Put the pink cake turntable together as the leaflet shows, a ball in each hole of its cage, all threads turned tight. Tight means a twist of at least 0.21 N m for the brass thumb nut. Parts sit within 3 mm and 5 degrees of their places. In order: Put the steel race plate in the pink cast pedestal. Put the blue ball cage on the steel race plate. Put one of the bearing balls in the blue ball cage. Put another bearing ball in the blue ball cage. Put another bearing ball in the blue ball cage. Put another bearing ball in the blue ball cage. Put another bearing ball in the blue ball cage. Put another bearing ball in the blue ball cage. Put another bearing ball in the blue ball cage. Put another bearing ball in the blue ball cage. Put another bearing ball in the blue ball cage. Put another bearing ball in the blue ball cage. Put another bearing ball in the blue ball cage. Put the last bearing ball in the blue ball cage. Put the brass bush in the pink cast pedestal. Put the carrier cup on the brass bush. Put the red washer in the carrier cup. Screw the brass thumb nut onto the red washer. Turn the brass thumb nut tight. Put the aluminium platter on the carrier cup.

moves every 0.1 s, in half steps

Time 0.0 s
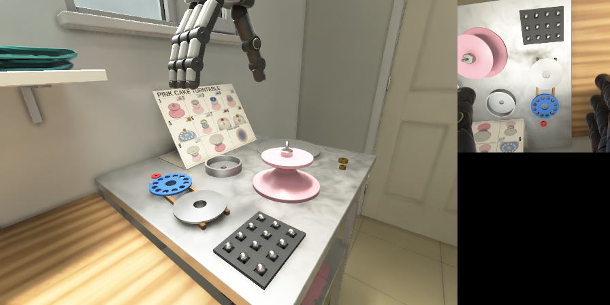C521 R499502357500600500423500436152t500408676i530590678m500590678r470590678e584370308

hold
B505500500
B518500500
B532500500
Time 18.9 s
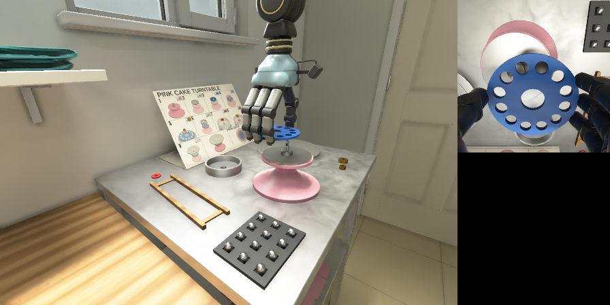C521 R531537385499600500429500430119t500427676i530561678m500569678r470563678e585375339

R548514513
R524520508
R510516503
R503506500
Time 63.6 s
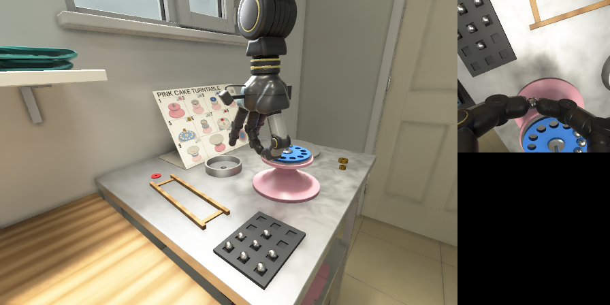C521 R520547368500600501459499591008t500482658i530611668m500513660r470611668e556379314

R532502584498468499500
R529504574500472500500
R523506562500476500500
R520514547500482500500
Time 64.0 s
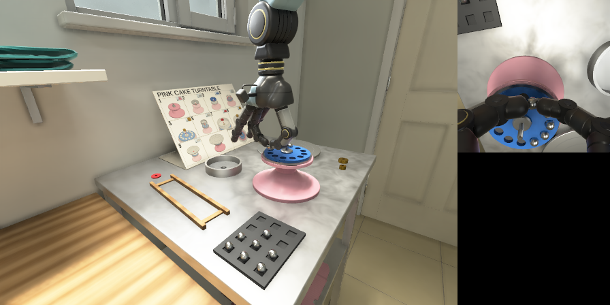C521 R525548383500600500441500581008t500482658i530611668m500513660r470611668e561382327

R513522532500488500500
R505522516
R501518506
R500512500
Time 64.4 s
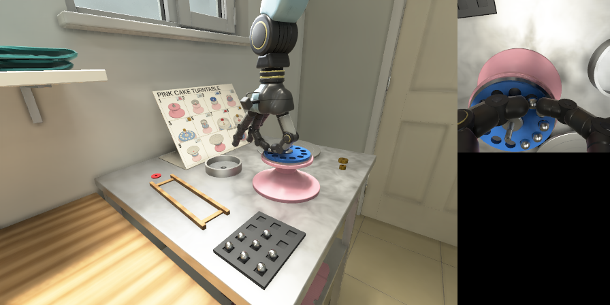C521 R527553386500600500438500578008t500482658i530611668m500513660r470611668e561386333

hold
hold
R501498498500498500500
hold
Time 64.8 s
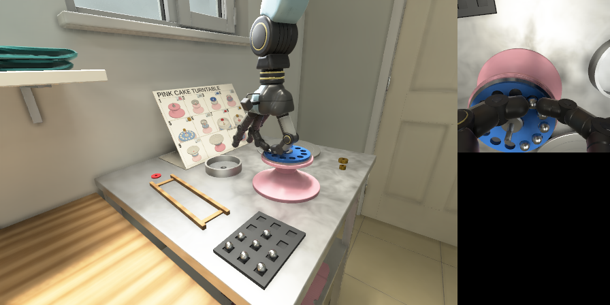C521 R527553386500600500437500578008t500482658i530611668m500513660r470611668e560386333

hold
Rm500498499
R500500500500502500500t500501500m500499500
Rt500499500m500501500
R500496500500500500500
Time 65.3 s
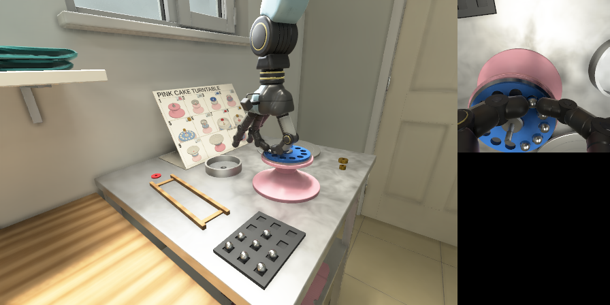C521 R527553386500600500438500578009t500481658i530611668m500514660r470611668e560386333

R498480493500496500500t500498500m500502500
R497466480502490501500t500496500i500507495m500506500r500507495
R491470451503480502500t500496500i500510492r500510492
R485484426503468502500t500498500i500510492r500510492
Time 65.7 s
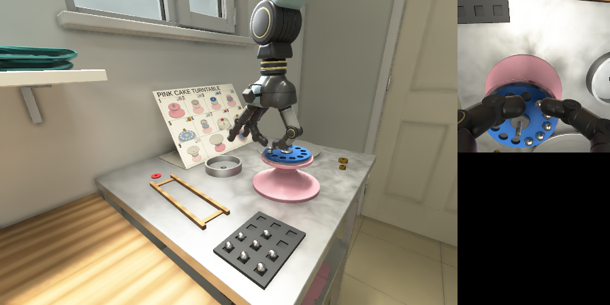C521 R525547379498600501429498571017t500478658i530618663m500519660r470618663e563381328

R482498414503464502500i500507494r500507494
R483508410503462502500i500505496r500505496
R483520410502462504500
R483530410502462504500
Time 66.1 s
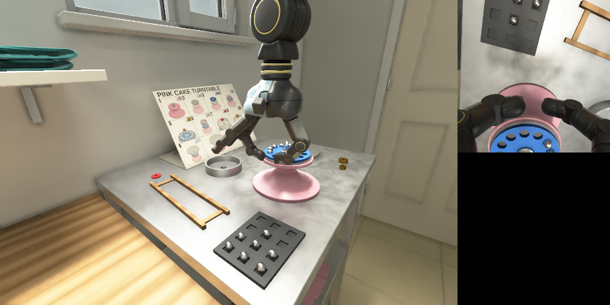C521 R521550359495600503412494547019t500478658i530624657m500520660r470624657e563377322

R481544411502464504500
R482554414501464506500
R484556421499466504500
R489556432499470504500
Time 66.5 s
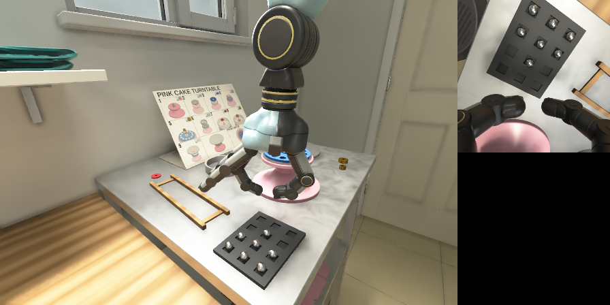C521 R517561341492600502403492522019t500478658i530624657m500520660r470624657e557382321

R487552443499476504500
R491550456500482503500
R496546475499490502500
R500542490
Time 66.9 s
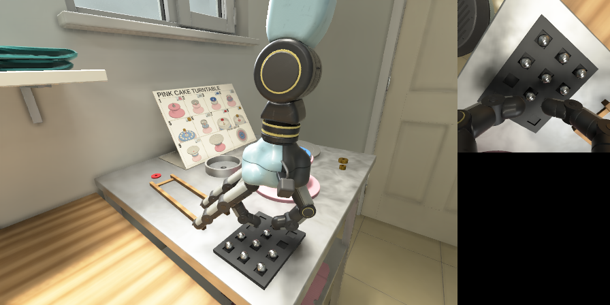C521 R515572333490600501401490511019t500478658i530624657m500520660r470624657e548389322

R502534501
R502524501
R500510500502500501500
R500502500
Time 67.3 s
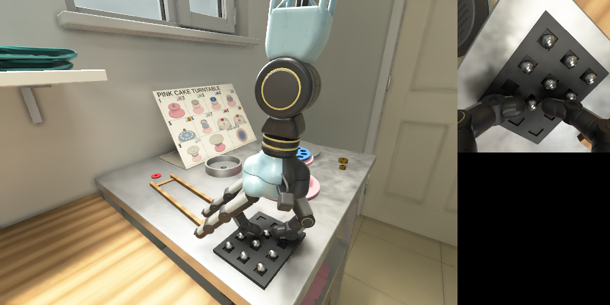C521 R515576333490599501401490511018t500478658i530624657m500520660r470624657e545394324

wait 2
Rt500502500m500498499
Rt500505500m500494499
Rm500495500
Rt500504500m500495500
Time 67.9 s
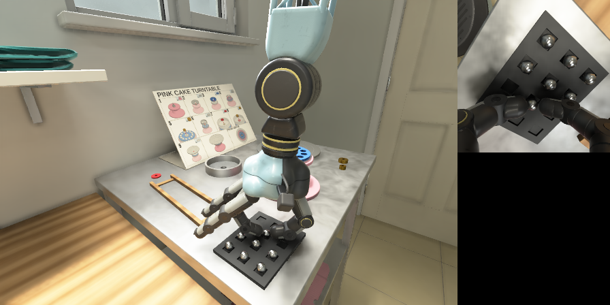C521 R515576333490599501401490511011t500481658i530624657m500515660r470624657e545394324

Rt500504500m500495500
Rt500500501m500498500
Rt500500499i500498502m500497498r500498502
Ri500495505r500495505
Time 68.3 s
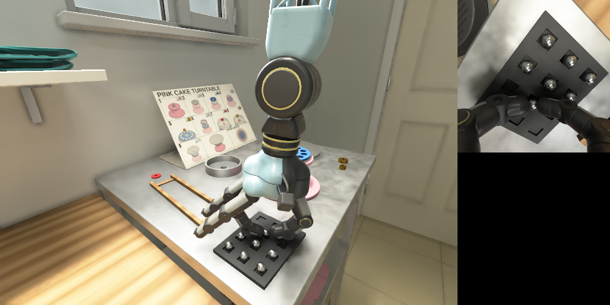C521 R515576333490599501401490511008t500482658i530624657m500514660r470624657e545394324

Rt500502498i500494505m500496498r500494505
Rm500497499
R500496500i500496503r500496503
R500482503i500495504r500495504
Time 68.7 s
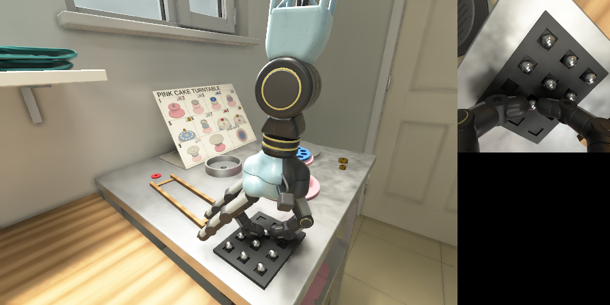C521 R515576333490599501401490511008t500482658i530618662m500513660r470618662e545394324

R503464510
R508442529500500497500
R515428551
R518424566498500496500
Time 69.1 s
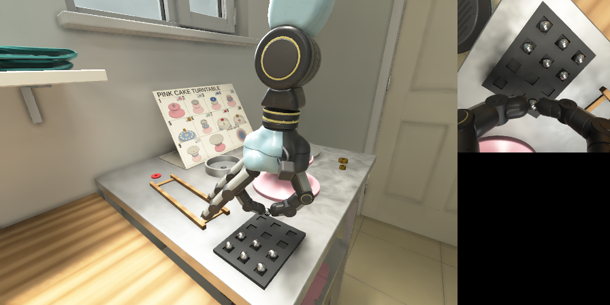C521 R517565339491600502401491511008t500482658i530614666m500513660r470614666e555385323

R522426574499500494500
R522432581499500494500e555464506
R523442587499500494500e548476513
R523460592499500492500
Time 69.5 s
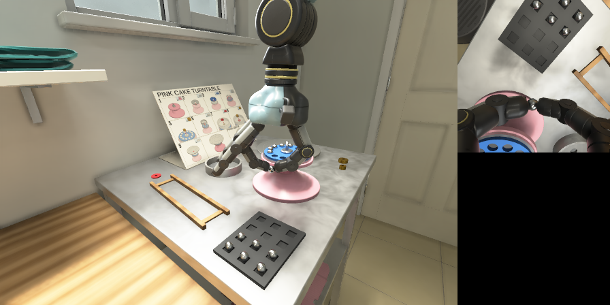C521 R522550357494600501401494510008t500482658i530614666m500513660r470614666e568377326

R525476594
R521492586499500494500
R521504573499502494500
R515516554501502496500
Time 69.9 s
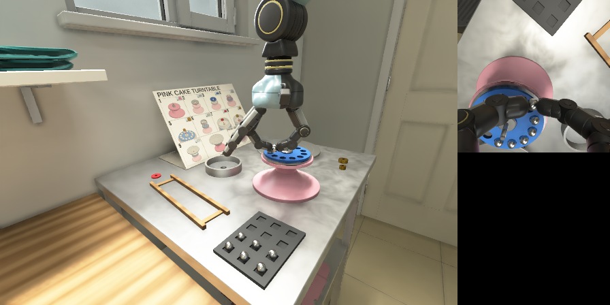C521 R527547375499600499401499511008t500482658i530614666m500513660r470614666e572379334

R508522536
R506524519
R502520507
R500512500
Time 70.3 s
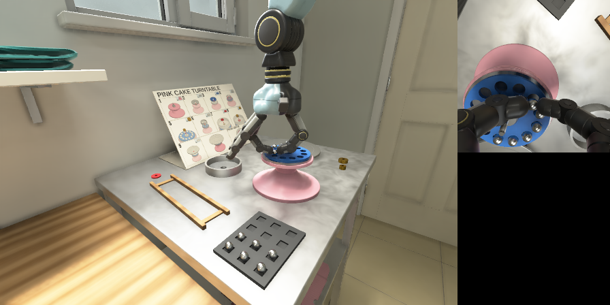C521 R529552380500600500401500511008t500482658i530614666m500513660r470614666e570383338

hold
hold
hold
Rt500501499m500498499
Rt500499500m500499500
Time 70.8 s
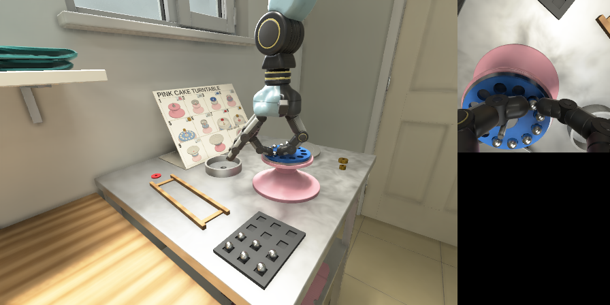C521 R529553380500600500401500511008t500482658i530614666m500513660r470614666e570383338

Rm500501500
R498496499t500499500
R498482493t500498500m500502500
R492468484500498500500t500497500i500503498m500505500r500503498
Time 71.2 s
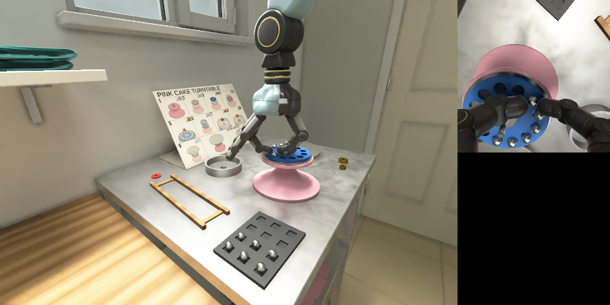C521 R528551379500600500401500511010t500481658i530614666m500514660r470614666e570382337

R478470456500496500500t500496500i500507495m500506500r500507495
R461482428500496500500t500498500i500508493r500508493
R451500411501496498500
R451512409501496498500i500505496r500505496
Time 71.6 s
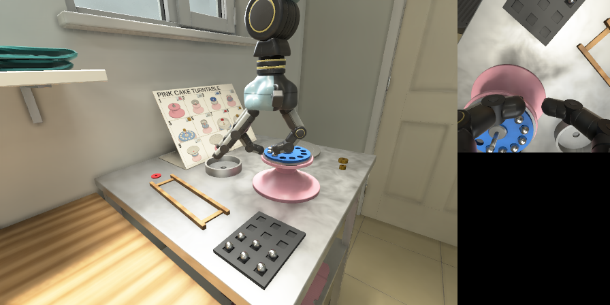C521 R521547366500600501400500508019t500478658i530618663m500520660r470618663e567378328

R453526410498496499500i500503497r500506495
R455538414497494500500i500504497r500504497
R457548420i500505496r500504496
R462554427500496500500i500505496
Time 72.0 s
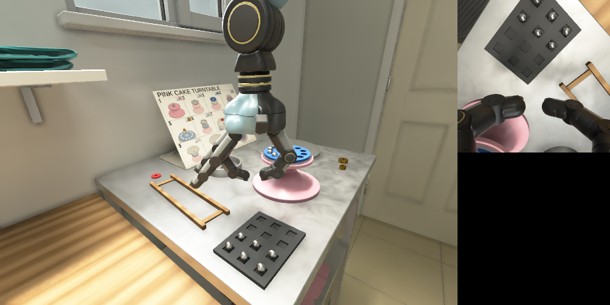C521 R511555347500600500400500505019t500478658i530620661m500520660r470622659e556382320

R465554436i500505496
R471552446500496500500
R478550456
R482546467500498503500
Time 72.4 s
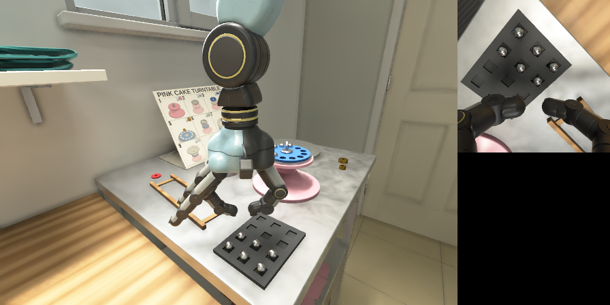C521 R504567335501600500400501503019t500478658i530624657m500520660r470624657e544391315

R490542483
R498538496
R502530501
R500520500
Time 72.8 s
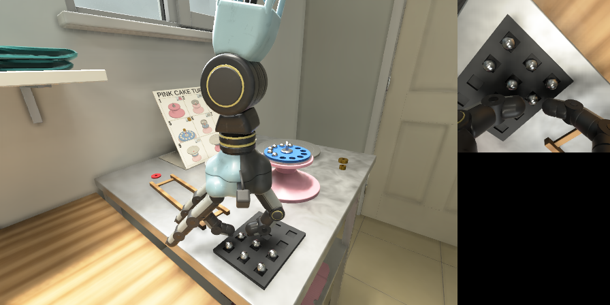C521 R503575333500600500400500502019t500478658i530625657m500520660r470624657e539397316

R501510498
hold
hold
hold
Rt500503500m500496500
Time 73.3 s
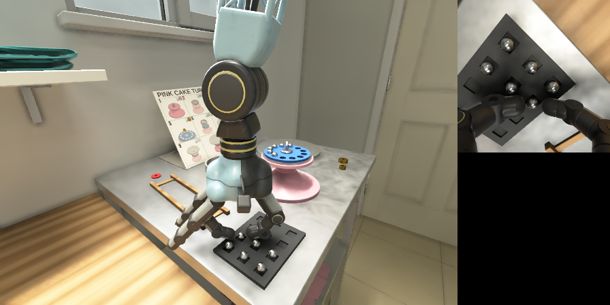C521 R503577332500600500400500502019t500478658i530625657m500520660r470624657e538398316

Rt500505500m500495500
Rm500495500
Rt500504500m500495500
Rt500503500m500495500
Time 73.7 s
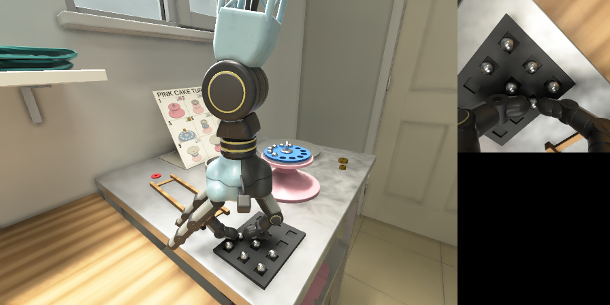C521 R503577332500600500400500502009t500482658i530625657m500515661r470624657e538398316

Rt500499500m500499499
Rt500500499i500497502m500497498r500497502
Ri500495504r500494505
Rt500502499i500493506m500497499r500494505
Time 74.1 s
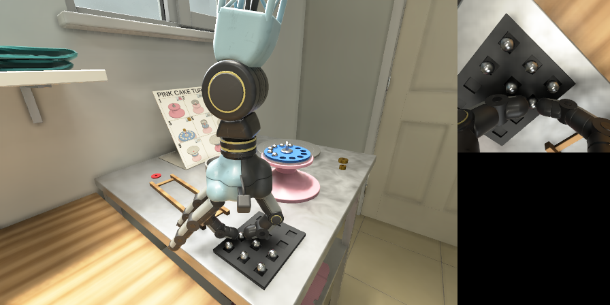C521 R503577333500600500400500502009t500482658i530621660m500514660r470620660e538398316

Ri500493505r500495504
R500488503i500492506r500494504
R502470504i500494504r500494504
R512450517500498500500i500496503
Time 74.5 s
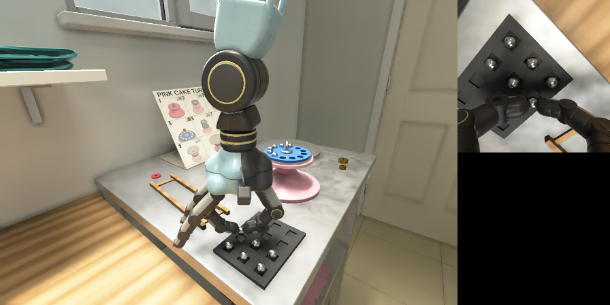C521 R503572333500600500400500502008t500482658i530613666m500513660r470614665e540395316

R528434539500496500500
R540426557498494499500r500498502
R545426566498492499500
R551430573498492499500
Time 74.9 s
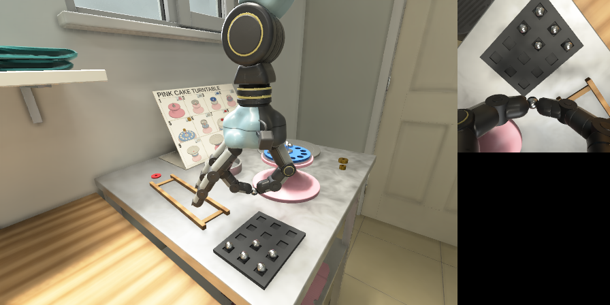C521 R512556346500600500400500497008t500482658i530611667m500514660r470612667e554384321

R554438578500492500500
R556452582500490500500e563472529
R557470585500490497500e552484537
R553486582500492497500e545496543
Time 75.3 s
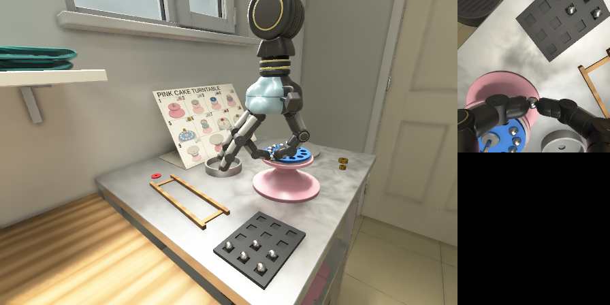C521 R524547364500600500401500489008t500482658i530611668m500514660r470611667e569377328

R552498574500492500500e536502542
R541508558500494500500e524508538
R529518542501496498500
R517524528
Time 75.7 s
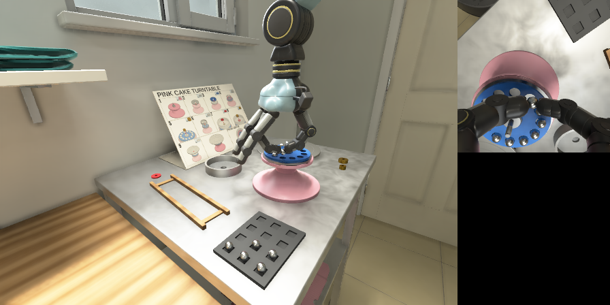C521 R532549374500600500401500485008t500482658i530611668m500514660r470611667e575379337

R508524513
R503518502
hold
hold
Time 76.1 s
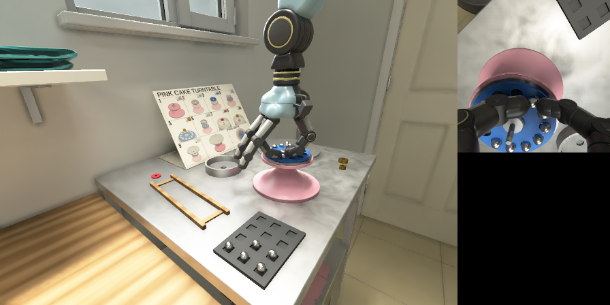C521 R533553376500600500401500485008t500482658i530611668m500514660r470611667e574381340

hold
hold
Rm500498499
Rt500501500m500499500
Rt500499500m500501500
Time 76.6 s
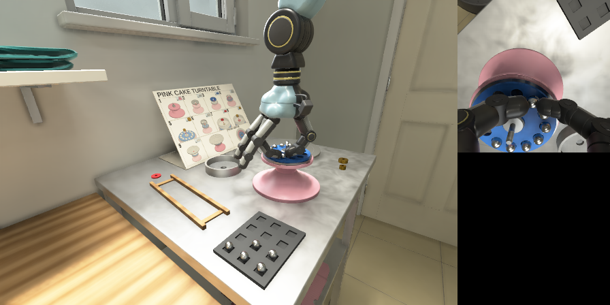C521 R533553376500600500401500485008t500482658i530611668m500514660r470611667e574381339

R498496499
R498484493t500498500m500502500
R493474482499498502500t500496500i500506496m500505500r500506496
R479486454499498504500i500510493m500506500r500509493
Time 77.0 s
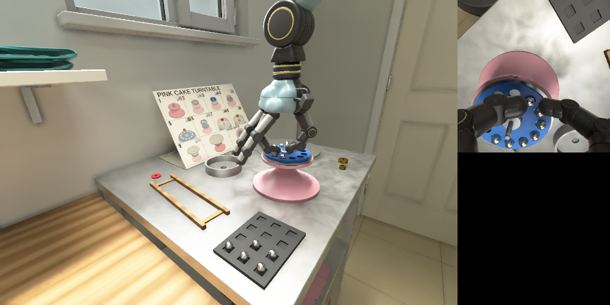C521 R532549373499600500401499484014t500479658i530614666m500517660r470614665e575379337

R465508426499500504500i500510492r500510492
R457522410499500504500t500499500i500507494r500508494
R458526409499500504500i500504496r500505496
R460526410498500506500i500505496
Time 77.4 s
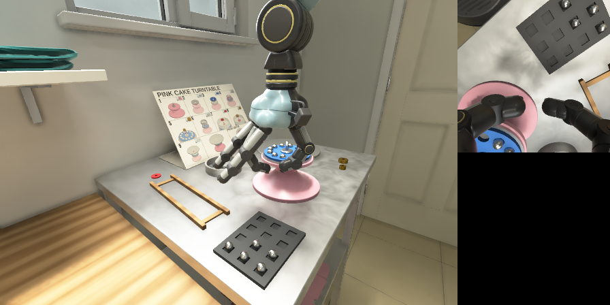C521 R523554354496600500401496485019t500478658i530620661m500520660r470624658e568379330

R459526412500500507500r500501499
R460530410498500506500i500505496
R462532414498500506500i500502498
R467536428
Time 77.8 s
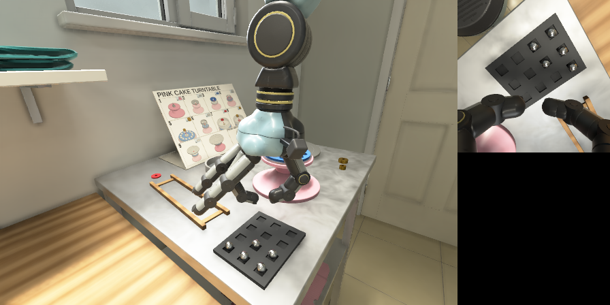C521 R515560337492600499401492485019t500477658i530624658m500520660r470624657e558382323

R473540440499500504500i500501498
R480546457i500503497
R489548474i500504496
R496544489i500503497
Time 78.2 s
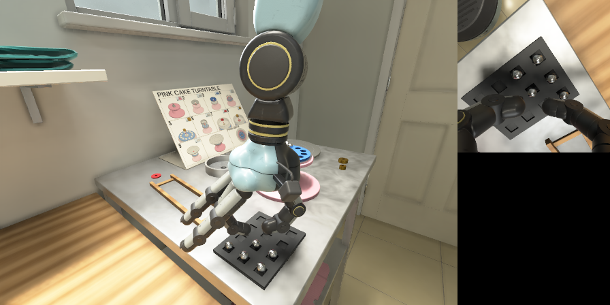C521 R510571327491600499402491485019t500477658i530622660m500520660r470624657e548389320

R498538496i500503497
R500528500
R502520501i500503497
R500510500500500503500
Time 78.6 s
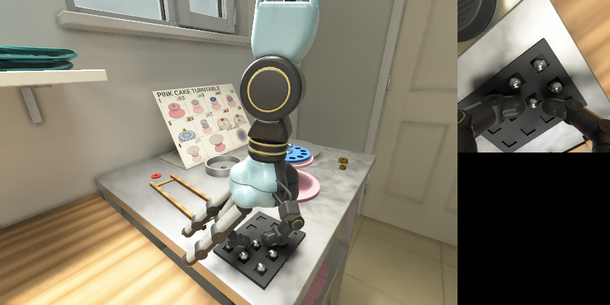C521 R510577327490600499402490485019t500478658i530620661m500520660r470624657e543394322

hold
Ri500503497
hold
Rt500501500i500506495m500498500
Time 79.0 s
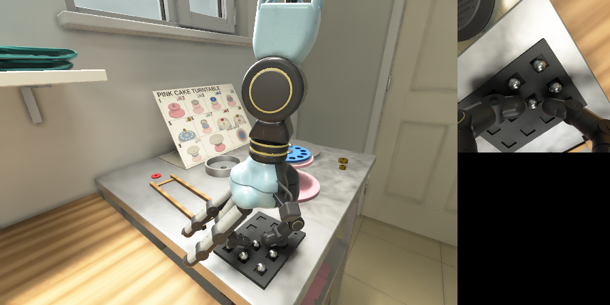C521 R510576327490599499402490485019t500478658i530619662m500520660r470624657e543395322

Rt500505500m500495500
Rm500495500
Ri500503497m500495500
Rt500503500m500495500
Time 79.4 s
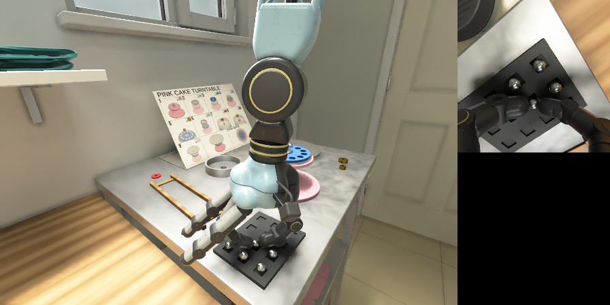C521 R510577327490599499402489485010t500482658i530623658m500515660r470624657e543395322

Rt500503500m500495500
Rt500499500i500502498m500498499r500499501
Rt500500499i500499500m500498498r500494505
Ri500498502r500493506
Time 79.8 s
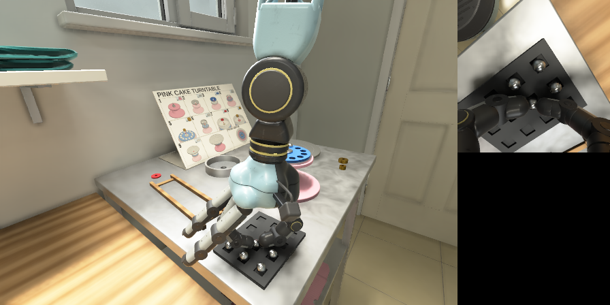C521 R510576327490599499402489485008t500482658i530619662m500514660r470621660e543395322

Rt500503499i500498502m500497499r500492506
R502498501r500493505
R502484501i500499500r500494504
R505466506500498500500
